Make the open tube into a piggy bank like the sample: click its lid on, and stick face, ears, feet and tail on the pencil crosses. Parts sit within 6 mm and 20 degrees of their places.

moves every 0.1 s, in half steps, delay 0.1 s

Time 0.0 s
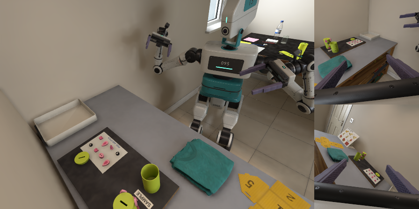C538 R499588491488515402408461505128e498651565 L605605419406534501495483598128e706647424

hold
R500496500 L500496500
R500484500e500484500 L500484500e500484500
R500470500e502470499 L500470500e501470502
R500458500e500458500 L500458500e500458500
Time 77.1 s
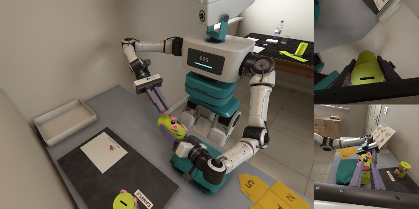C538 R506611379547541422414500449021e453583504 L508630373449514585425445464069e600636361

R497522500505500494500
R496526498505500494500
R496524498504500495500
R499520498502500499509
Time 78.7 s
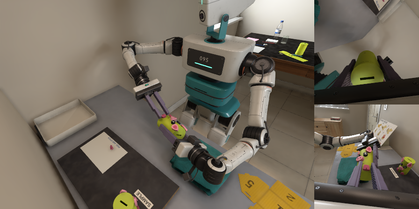C538 R505618379549541423414506449027e453587503 L508630373449514585425444464069e600636361

R469464508501512502500
R444466501503524500500
R423488486506536501500
R414510473508544501500
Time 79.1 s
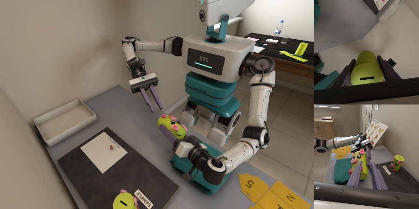C538 R496611380538543418408506461027e454582508 L508630373449514585425445464069e600637361

R415522470508546501500 L500500500497500502500
R416528476507544503500 L500500500495502506500
R414534480507544503504 L499500498492502513500
R407550483508550501500 L497498500486504522500
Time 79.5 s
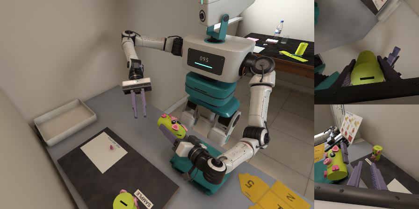C538 R477616374509549413400506493027e455572506 L508630373450515585427441467069e600636361

R400568491507554500500e495546472 L499498498481506531500
R404584503506554501500e496556471 L499496498474506543500
R407598515507552503500e496562471 L497496500469508552500
R414604520507550503500e501564467 L497494500463510561500e495496504
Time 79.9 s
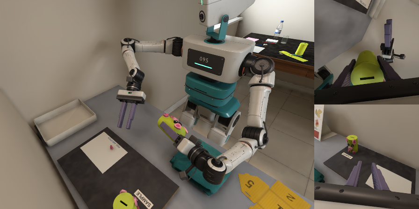C538 R456632373476554419405505532031e453581500 L508629373449514585446418481069e599637361

R419604521507548503500e504560465 L497494500459512569500e490502507
R434590518507540503500e507552465 L500494500455512572500
R447572516504532502500e508538470 L501494502455512572500
R462550512503522500500 L501494502455512572500
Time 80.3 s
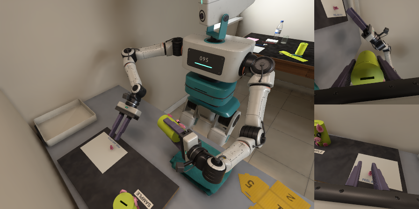C538 R440653378451557434420501561031e454594493 L507628373449514585495401513069e597637363

R477532509503514500500 L501496502457512573500
R491514504 L502494503457512573500
L504496505455512572500e504502499
L505496504455512572500
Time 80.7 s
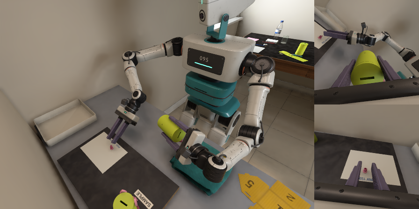C538 R436659379445557439426500567031e455598490 L508627373449514585548423541069e596638364

L504496502457512570500
L504498502461512562500
L504498502467510553500
L504498502473506544500
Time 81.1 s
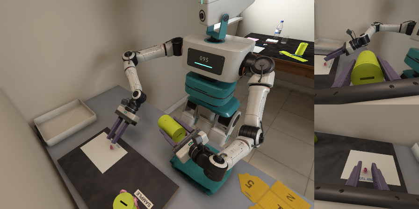C538 R436659379445557439426500567031e455598490 L509626374449514585580471552069e596639364

L501500502479506535500e514498492
L501500502485504523500
L502500499492502513500
hold
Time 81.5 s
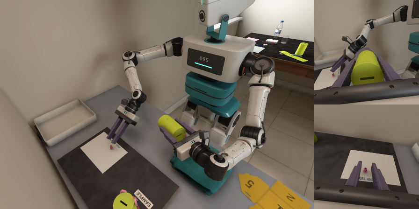C538 R436659379445557439426500567031e455598490 L509626374449514585586498552069e598639363

L500500500498500501500
hold
hold
R494508495
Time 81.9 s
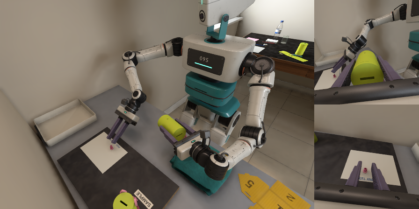C538 R436659379445557439426500567031e455598490 L509626374449514585586500551069e598639363

R490520490
R491528487
R491532487
R494528492e505510489
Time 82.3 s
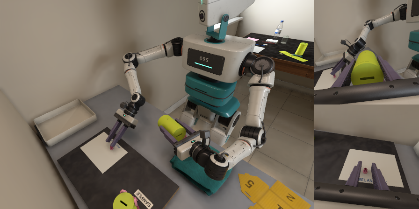C538 R434664377445557439426500567031e456600488 L509626374449514585586500551069e598639363

R498522497500500500478e501496492
R499510498
hold
hold
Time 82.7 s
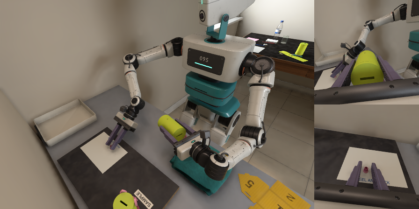C538 R433668376445557439426500567019e456601486 L509626374449514585586500551069e598639363

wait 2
R501498502500500500497
R501486502
R502468499498498501500
R511446495498494501500
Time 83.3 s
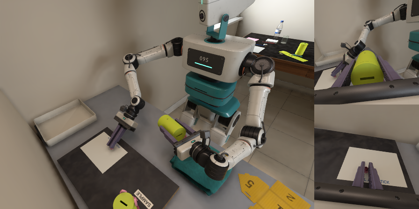C538 R433667377445557440426500567012e456601486 L509626374449514585586500551069e598639363

R523426491500488500500e491454514
R546408484497476500500e489444523
R565400480496466501500e491446531
R575396478496462501500e493446525
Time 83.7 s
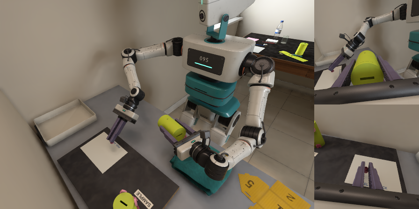C538 R439651374451556433419501559012e454592490 L509626374449514585586500551069e598639363

R576392475496462501500e498442521
R577396477496462501500e500440520
R581398479496460498500e503440518
R591404486494454499500e507438517
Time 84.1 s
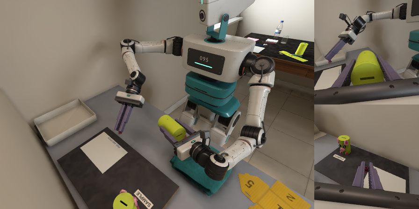C538 R456628369472553420406502534012e454580495 L509626374449514585586500551069e598638364

R601418494494450499500e508446519
R608438503494448499500e507458517
R613456513493446500500
R612472523493444500500
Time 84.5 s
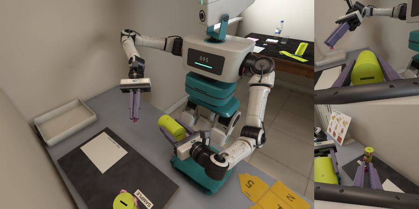C538 R477610368503550413400503498012e455568498 L509626374449514585586500551069e598639363

R610484527494446502500
R602492525494452502500
R587502521494458499500
R554514513497474500500
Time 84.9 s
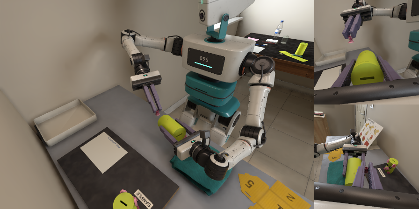C538 R501605372536546419408500460012e455571499 L509626374449514585586500551069e598638364

R522522504500488500500
R507516500
hold
hold
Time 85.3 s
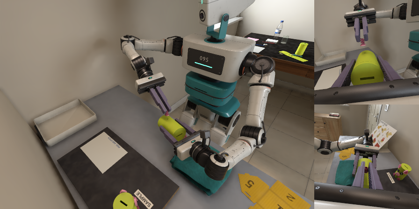C538 R508608374546545423414500449012e454577497 L509626374449514585586500551069e598638363

hold
R500512500502500496500
R499522498504500492500
R497524500504498492500
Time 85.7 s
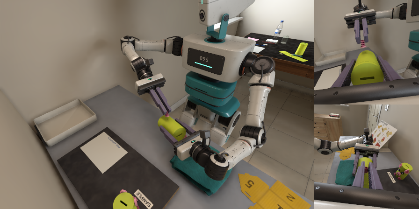C538 R508610374547545424414502449012e454578497 L509626374449514585586500551069e598638363

R499522498503498493500
R500520497
R502516499
hold
